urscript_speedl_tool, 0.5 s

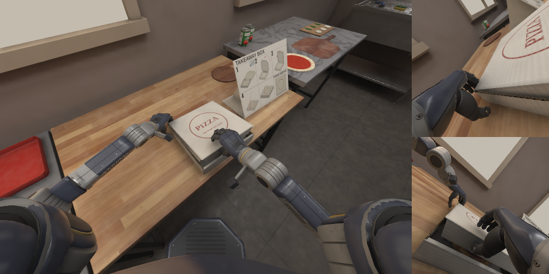R 48 496 321, -33 82 47, -48 -57 67, 44, tips 13 15 125, 21 73 125, 4 74 125, -13 74 122, -27 76 109. L -187 569 471, 8 94 33, -23 34 -91, 51, tips 15 -15 125, 20 -81 126, 4 -80 125, -13 -80 122, -27 -81 109. Base. Head 0 54. Camera 603, 0 81 59, 100 0 0

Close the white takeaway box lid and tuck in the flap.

speedl(in_tool([0.001, -0.027, 0.028, -0.02, 0.00, 0.00]), a=5) # right
rq_move(182) # right
set_thumb([0.003, 0.007, -0.001]) # right
set_index([0.000, 0.000, 0.000]) # right
set_middle([0.000, 0.000, 0.000]) # right
set_ring([0.000, 0.000, 0.000]) # right
set_little([0.000, 0.000, 0.000]) # right
speedl(in_tool([0.000, 0.000, 0.000, 0.00, 0.00, 0.00]), a=5) # left
rq_move(125) # left
set_thumb([0.000, 0.000, 0.000]) # left
set_index([0.000, 0.002, -0.001]) # left
set_middle([0.000, 0.000, 0.000]) # left
set_ring([0.000, 0.000, 0.000]) # left
set_little([0.000, 0.000, 0.000]) # left
set_base([0.000, 0.000, 0.000])
set_head([0.00, 0.00])
